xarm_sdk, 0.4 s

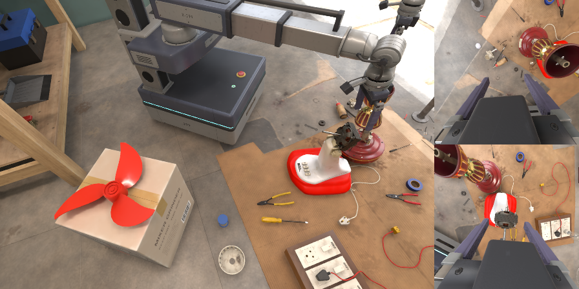R 753 -237 451, 13 7 -99, 47 -88 0, 80. L 793 170 448, 0 0 -100, 0 -100 0, 80. Camera 609 -874 1060, -33 48 -81, 89 44 -10
right.set_servo_cartesian([753.4, -236.9, 450.8, -179.9, -8.6, 28.3])
right.set_gripper_position(850)
left.set_servo_cartesian([793.0, 170.0, 448.1, -180.0, 0.1, 0.0])
left.set_gripper_position(850)

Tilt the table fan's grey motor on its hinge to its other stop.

finish()
